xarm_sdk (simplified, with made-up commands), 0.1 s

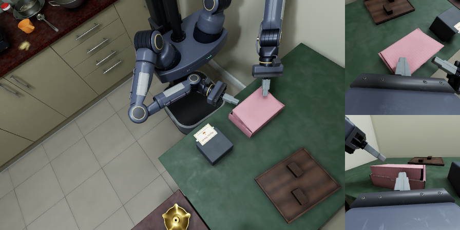R 496 -28 70, 91 40 -2, 40 -91 0, 0. L 551 80 108, 53 -40 -75, -60 -80 0, 0. Base. Camera 794 -392 931, -44 10 -89, 54 82 -18
right.set_servo_cartesian([496.0, -28.0, 70.2, 179.5, -89.0, 24.3])
right.set_gripper_position(0)
left.set_servo_cartesian([550.6, 79.9, 107.5, 179.9, -41.5, -37.0])
left.set_gripper_position(0)
base.move(0.0, 0.0, 0.0)

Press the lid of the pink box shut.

right.set_servo_cartesian([479.9, -38.6, 74.2, 182.1, -89.1, 21.8])
left.set_servo_cartesian([544.4, 78.2, 92.4, 180.0, -42.0, -37.7])
base.move(0.1, -0.1, 0.0)
